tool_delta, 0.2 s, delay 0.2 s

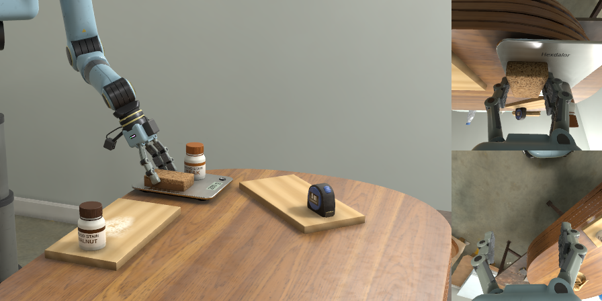R -645 428 1384, 0 100 0, 90 0 43, 104. L -150 607 1783, 47 86 -18, 37 0 93, 60. Camera 828, 0 29 96, 100 -1 0

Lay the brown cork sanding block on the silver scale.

R500500500 L500500499500500500515
